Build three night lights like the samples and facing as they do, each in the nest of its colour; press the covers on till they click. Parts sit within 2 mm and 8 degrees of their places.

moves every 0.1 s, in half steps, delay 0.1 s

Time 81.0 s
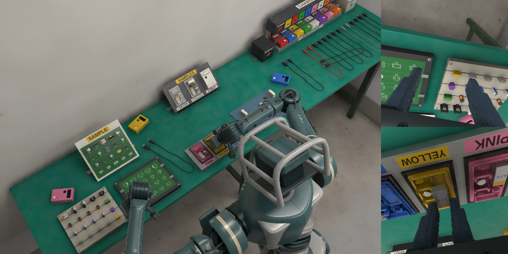C554 R517854488470587540420499440016e596812509 L439836398476596510421486440060e451805321

R498516501e500502500
R500522500
R502522499
R500518500
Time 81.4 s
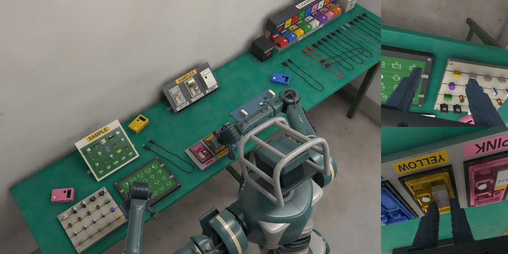C554 R517858488469586540419498441016e596813508 L439836398476596510421486440060e451805321

R500512500
hold
hold
hold
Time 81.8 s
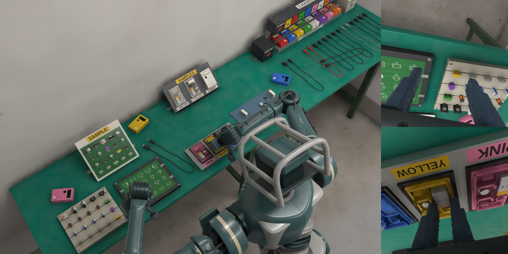C554 R517858488469586540419498441016e596813508 L439836398476596510421486440060e451805321

R500504500
R500502500499500498510
R500500500499500498505
hold
hold
